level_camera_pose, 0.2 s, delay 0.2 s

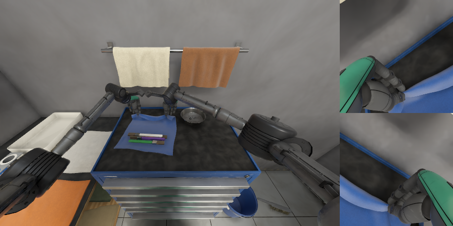R -20 413 531, -8 100 1, 4 0 100, 0, tips 16 40 125, 22 52 126, 5 50 125, -13 47 122, -28 49 109. L -191 412 542, 9 100 0, -6 0 -100, 0, tips 15 -38 125, 22 -52 126, 5 -51 125, -12 -47 122, -27 -49 109. Base. Head 0 36. Camera 578, 0 61 79, 100 0 0
R495603383492600501504500600000t500500500i500500500m500500500r500500500l500500500 L452603386509600500494500400000t500500500i500500500m500500500r500500500l500500500 B500500500 E500500

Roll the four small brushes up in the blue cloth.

R495608386492600501504499600000t502524490i498487494m500495498 L452608389509600500494501400000t503476489i498513494m500506497r500499500 E499500
